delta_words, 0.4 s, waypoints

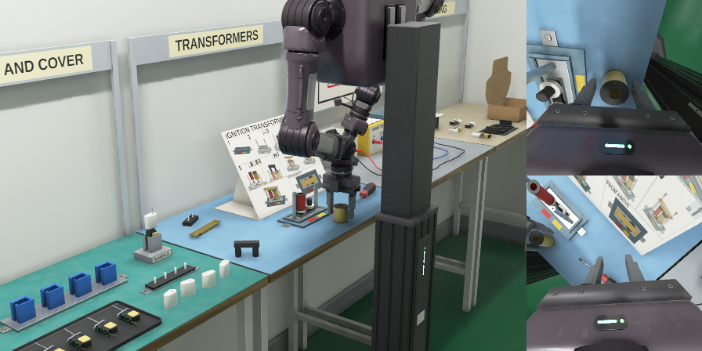R 262 611 2298, -41 91 -10, -22 0 97, 40. L 231 744 2046, 0 100 0, 79 0 -61, 65. Base. Camera 774, 0 29 96, 100 1 0

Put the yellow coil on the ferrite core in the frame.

R right 0 L right 0 close 40 B500500500
